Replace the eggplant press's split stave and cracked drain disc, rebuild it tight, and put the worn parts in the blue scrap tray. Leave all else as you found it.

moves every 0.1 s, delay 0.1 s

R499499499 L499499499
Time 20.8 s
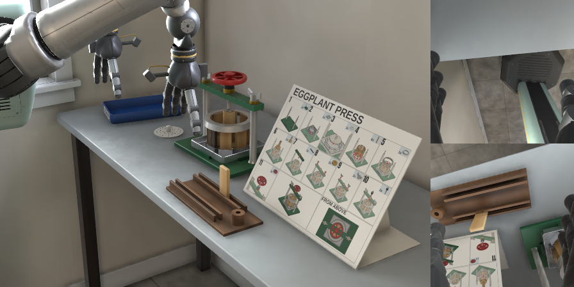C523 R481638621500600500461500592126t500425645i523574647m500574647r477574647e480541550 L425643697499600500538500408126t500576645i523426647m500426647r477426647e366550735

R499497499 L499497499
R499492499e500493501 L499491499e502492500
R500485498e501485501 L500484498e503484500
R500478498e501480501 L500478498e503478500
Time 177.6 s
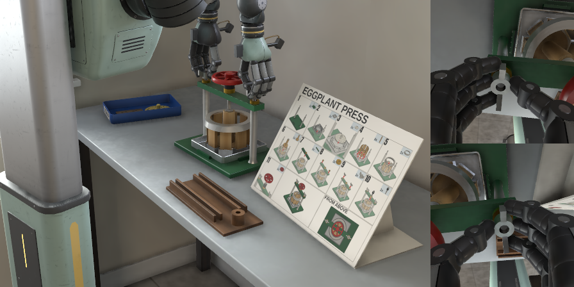C523 R525636664504600495558493419017t500484644i523511645m500518647r477511645e544519611 L494637709498600501559502419017t500516645i523489644m500482646r477489645e431528722

hold
R499499498500503500500t500499500i500501500m500501500r500501500 L499499500t500501500i500499500r500499500
R499499495501506500500i500502500r500501500 L497498501i500499500m500499500r500499500
R500498493502508501500t500495500i500505500m500504500r500506500 L496498502500500499500t500505500i500495500m500496500r500495500
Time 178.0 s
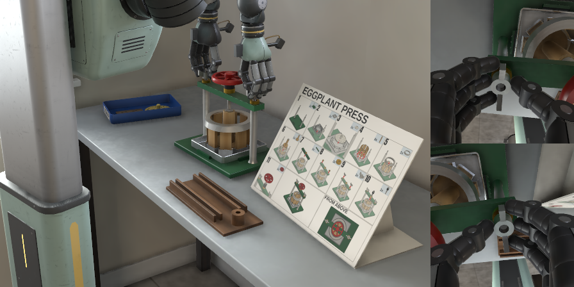C523 R525636664504600495554494416021t500481645i523513646m500520647r477513646e545520610 L493637709498600501558502419021t500519645i523488645m500481647r477487645e431528722

R499498492502509502500t500491499i500511500m500508499r500511500 L495498503t500509499i500489501m500492500r500489501
R499498492502510501500t500487500i500514501m500510500r500514501 L495497503t500513499i500486501m500490500r500486501
R499498492502510501500t500484499i500515501m500511500r500514501 L495497503499500499500t500516498i500485501m500489500r500485501
R499497493502509501500t500485499i500514500m500511500r500513500 L496497503499499499500t500516499i500486501m500488500r500486501
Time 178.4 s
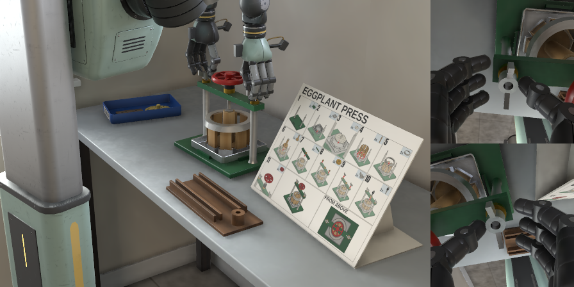C523 R525635661501600498542497409044t500468645i523526646m500530647r477526647e549520605 L492636711500600501558501419043t500532645i523474646m500471647r477474646e427527723

R499498493502509501500t500489500i500513500m500512500r500513500 L496497503t500511500i500487501m500488500r500487501
R500498495502507501500i500510500r500510500 L497498502i500490500r500490500
R500499497t500498501m500504500 Lt500502501i500494500m500496500
Lm500499500
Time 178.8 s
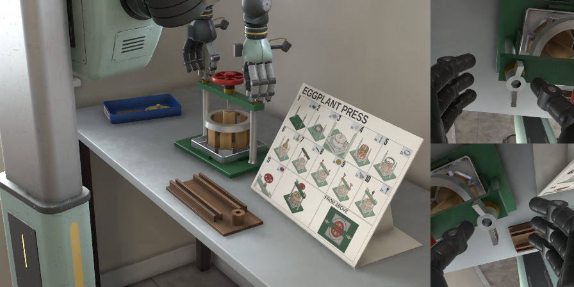C523 R525634659500600500533500406065t500458645i523539646m500541647r477539647e551521602 L491635712500600500559500419065t500542645i523461647m500460647r477461647e426527724

Ri500501500m500499500 Lr500499500
hold
R504499500 L494499498
R514499502 L484499496
R520499498 L478499500
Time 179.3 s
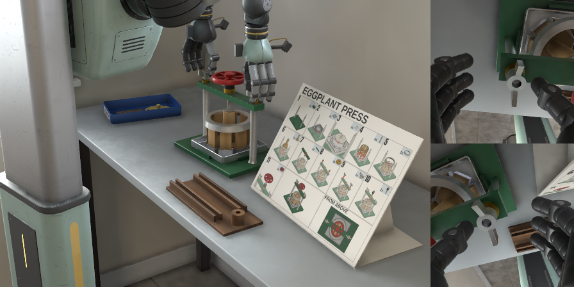C523 R527635660500600500533500406064t500458645i523540646m500540647r477540647e551521601 L489635712500600500559500419065t500542645i523461647m500460647r477460647e423527725

R519499489500501500500 L478499509
R514500481e512507481 L485499516
R505500476e513509479 L493500521500500500500
R495500476 L504500522t500497500
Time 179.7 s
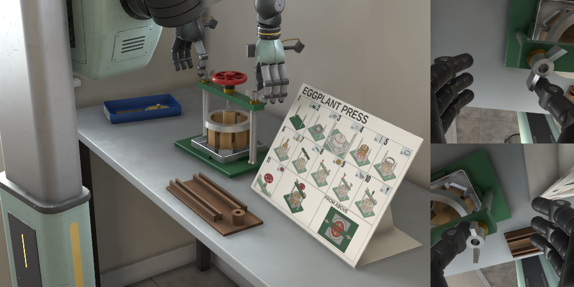C523 R533634656500600500532500405066t500456645i523540646m500540647r477540647e554522596 L482635715500600500559500419067t500544645i523461647m500460647r477460647e417527727

R485500480t500504499 L515499518t500496499
R476500490 L523499509t500497499
R474500501 L525499498
R477500511 L521499488
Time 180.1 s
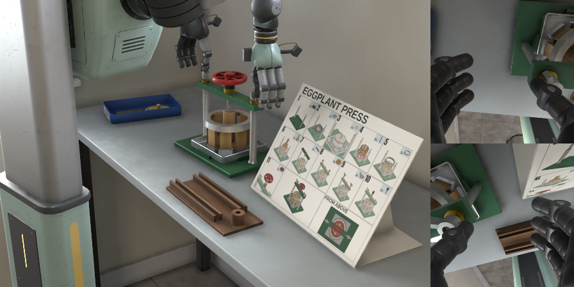C523 R529635649500600500531500405063t500459645i523540646m500540647r477540647e557523591 L487636722500600500558500419063t500540645i523461647m500460647r477460647e420528726

R484500519 L513499480t500502500
R495499522t500498501 L502500477t500504501
R506499521t500497501 L492500477
R516499516t500496501 L483500482t500505501e492497502
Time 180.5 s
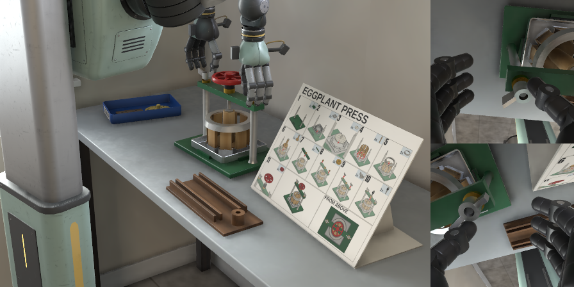C523 R523635656500600500532500405060t500462644i523540646m500540647r477540647e553524599 L492635716500600500559500419061t500538644i523461647m500460647r477460647e426528724

R521499506t500496501 L477500491
R522499495t500496500 L477499502t500503500
R518500484e506498485 L481499513
R510500478 L488500520
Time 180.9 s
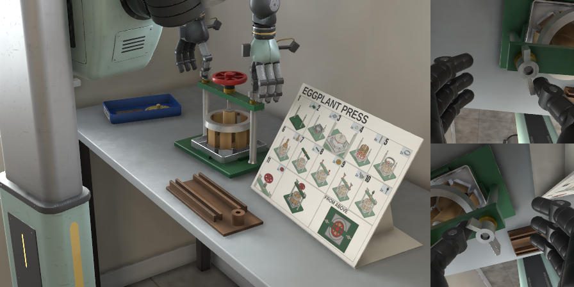C523 R532635659500600500532500405066t500456645i523540646m500540647r477540647e555524596 L484635713501600500559500419068t500545645i523461647m500460647r477460647e418527727

R500500476 L498499522t500497500
R490500478t500503500 L509499520
R480500484t500505500 L521498515t500495500
R472500493t500505500 L525499505
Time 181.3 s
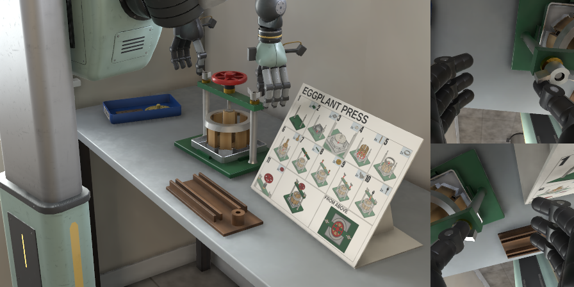C523 R533635650501600500530500405066t500456645i523540646m500540647r477540647e557523591 L484636722500600500558500419065t500542645i523460647m500460647r477460647e419528726

R474499505t500502500 L523499493t500499500
R479499514 L517499484
R488500522t500498500 L508499478t500502500
R500500523 L498500476t500504500
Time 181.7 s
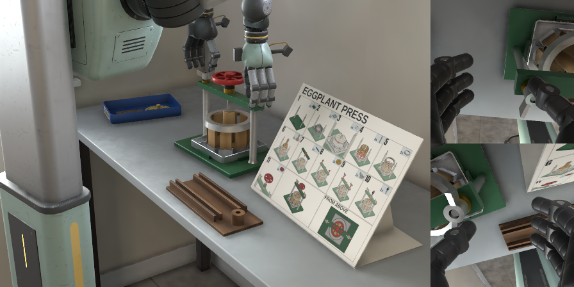C523 R523635653500600500532500405060t500462645i523540646m500540647r477540647e554524598 L492636718500600500559500419061t500538645i523460647m500460647r477460647e426529724

R511500519t500496500 L488500479
R519499511t500495500 L480500486t500505500
R522499501e502498495 L475500496t500504500e483497505
R520499490t500497500 L477499507
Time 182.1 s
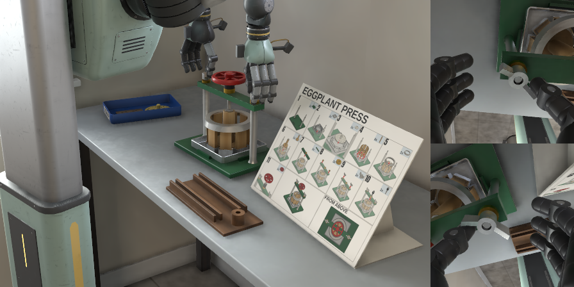C523 R528635660500600500532500405063t500459645i523540646m500540647r477540647e553525600 L488636712501600500559500419064t500541645i523460647m500460647r477460647e423528725

R515499481 L483499516
R506500477 L493500521t500498500
R495500476 L504499523t500496500
R486500481t500504501 L514499518t500495500
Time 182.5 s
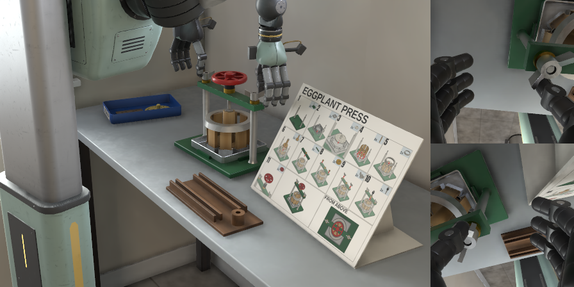C523 R534635653500600500532500405069t500453645i523540646m500540647r477540647e556523592 L481636718500600500559500419068t500546645i523460647m500460647r477460647e416528727

R476501488t500505501 L525498511t500496500
R470501498t500504501 L525499499
R475499510 L521498489
R483499518 L514499481
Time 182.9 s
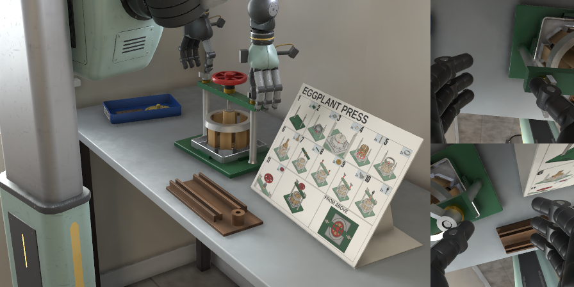C523 R526635650500600500531500405062t500461645i523540646m500540647r477540647e555524595 L490636721500600500559500419062t500539645i523460647m500460647r477460647e425529725

R494500523t500498500 L504500476t500503501
R505500522t500497499 L493500476
R516499517t500496499e496500508 L484500481t500504501
R521499506t500496499 L478500491t500504500
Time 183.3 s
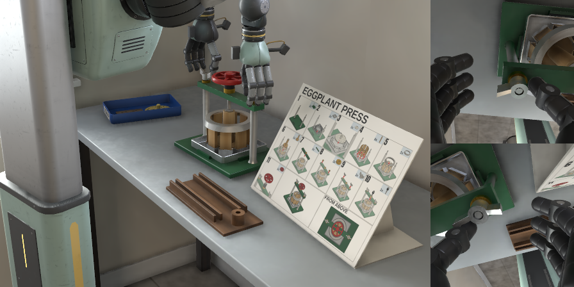C523 R525636659500600500532500405061t500461645i523540646m500540647r477540647e553524601 L491636713500600500559500419063t500540645i523460647m500460647r477460647e424529725

R522499495t500496500 L476499502
R518499486 L480499511
R511499479 L488499519
R501500476 L498499522t500497500e498499500
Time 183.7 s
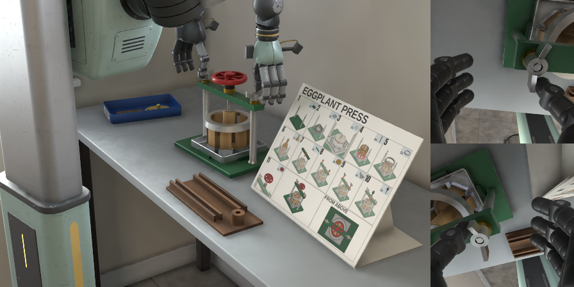C523 R533635657500600500532500405067t500455645i523540646m500540647r477540647e555524595 L482636715501600500559500419068t500546645i523460647m500460647r477460647e416529727

R490500477t500503500 L509499521e509499497
R481501483t500505500 L520499515t500495500
R472501492t500505500 L525499506
R474499504t500502500 L523498494
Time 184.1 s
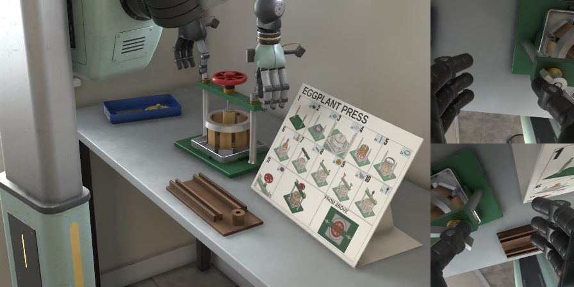C523 R531636649500600500531500405065t500457645i523540646m500540647r477540647e557524591 L485637722500600500558500419064t500542645i523460647m500460647r477460647e419528727

R478499514 L518498484
R488500521 L510499478t500502500
R500500524e491500520 L499500475t500504500
R510500520t500497500 L489501479
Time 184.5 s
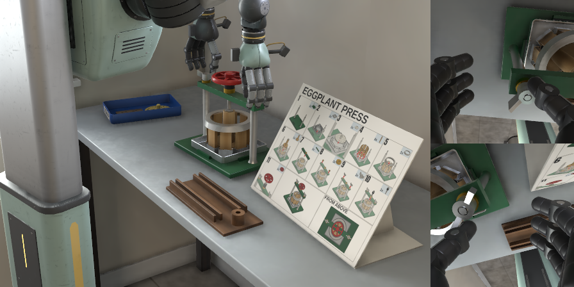C523 R523636656500600500532500405061t500462645i523540646m500540647r477540647e553524600 L492636716500600500559500419061t500538645i523460647m500460647r477460647e426529724

R518499512t500496500 L480500485t500505500
R522499501t500496500 L476500495t500504500
R522499491t500496500 L477499506
R516499482 L483499515
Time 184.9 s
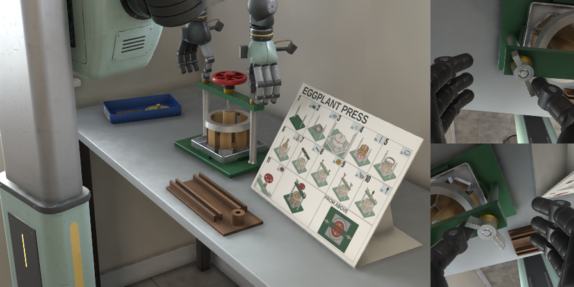C523 R530636660500600500533500405064t500458645i523540646m500540647r477540647e553524600 L486637712501600500559500419066t500543645i523460647m500460647r477460647e421528726

R506500476 L493499522
R501500479t500503500 L498499520t500496500
R499500488t500506500 L500499511t500494500
Rt500510500 Lt500492500
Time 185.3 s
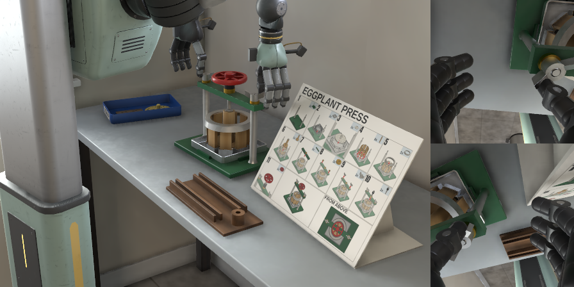C523 R534636653500600501532501405073t500450645i523540646m500540647r477540647e556524593 L481637719500600500558500419071t500548645i523460647m500460647r477460647e416529728

Rt500513500 Lt500490500
Rt500515500 Lt500489500
Rt500517500 Lt500487500
R496500493t500518500 Lt500486499
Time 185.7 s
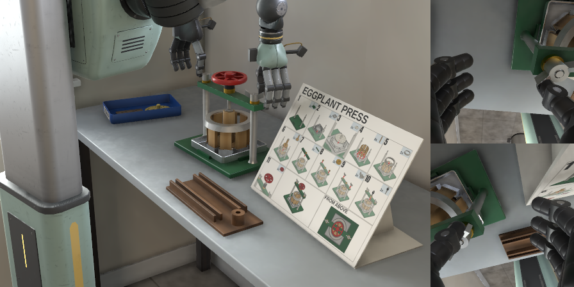C523 R534636653500600501531501405073t500449645i523540646m500540647r477540647e556524592 L481637719500600499557499418071t500548645i523460647m500460647r477460647e416529728

R495500490t500519499 Lt500486499
R495501490t500520499 Lt500485499
Rt500521498 Lt500485499
Rt500523498 Lt500484499
